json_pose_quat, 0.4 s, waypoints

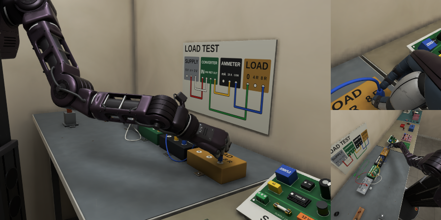R -130 -692 86, 60 -36 -71, -49 -87 3, 6, tips 14 26 104, 13 52 105, 6 38 53, -9 36 47, -19 35 43. Base. Camera -805 -535 337, 98 -2 -21, -2 -100 0
{"arm": {"position": [-0.130, -0.692, 0.086], "rotation": [0.111, 0.897, -0.229, 0.363], "gripper": 0.006, "thumb": [0.014, 0.026, 0.104], "index": [0.013, 0.052, 0.105], "middle": [0.006, 0.038, 0.053], "ring": [-0.009, 0.036, 0.047], "little": [-0.019, 0.035, 0.043]}, "base": [0.000, 0.000, 0.000]}

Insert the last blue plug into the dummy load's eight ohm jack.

{"arm": {"position": [-0.128, -0.694, 0.094], "rotation": [0.044, 0.956, -0.251, 0.147], "index": [0.013, 0.053, 0.105], "middle": [0.005, 0.038, 0.061], "ring": [-0.008, 0.034, 0.054], "little": [-0.018, 0.034, 0.049]}}
